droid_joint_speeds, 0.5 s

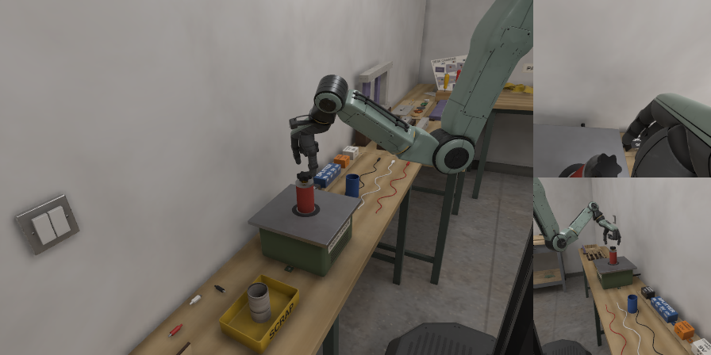R joints -34 10 117 -37 -108 52, 526 166 1088, 0 0 -100, 81 -59 0, 49, tips 19 9 149, 19 103 149, 8 52 90, -14 48 80. Torso joints 823. Camera 82 964 1507, 53 -72 -44, -83 -55 -9

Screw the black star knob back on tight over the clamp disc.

[0.10, -0.10, 0.45, 0.28, -0.02, -0.66, 0.57, 0.000, 0.000, 0.000, 0.000, 0.000, 0.000, 0.000, 0.000, 0.000, 0.000, 0.000, 0.000, 0.000]
